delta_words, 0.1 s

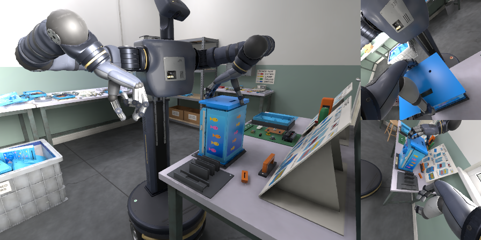R -134 128 459, 0 100 0, 95 0 31, 16, tips 15 32 124, 23 62 125, 6 63 125, -10 40 66, -21 39 59. L 177 145 720, 2 100 4, 76 1 -65, 96, tips 16 21 119, 21 -116 117, 4 -117 120, -12 -118 115, -29 -106 101. Base. Camera 381, 0 30 96, 100 1 0

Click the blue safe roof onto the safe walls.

R right 0 open 1t500500500i500500500m500501500r500500500l500500500 L down 5 near 1 tipaway 0t497456506i500523507m500520503r500507503l500500500 B500500500
